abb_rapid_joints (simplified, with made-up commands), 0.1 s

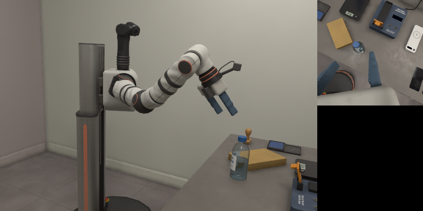R joints 71 63 53 -131 102 -52, 484 -520 1010, 60 -1 -80, 24 -95 19, 96. Torso joints 600. Camera 262 -1384 1197, -2 98 -20, 100 3 4
MoveAbsJ [71.0,63.0,52.7,-131.3,102.0,-51.6], v10, fine, tool0;
g_MoveTo 96.0;
Set_torso [600.2];

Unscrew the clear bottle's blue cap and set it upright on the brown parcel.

MoveAbsJ [73.4,55.4,48.5,-141.1,100.9,-39.9], v400, fine, tool0;
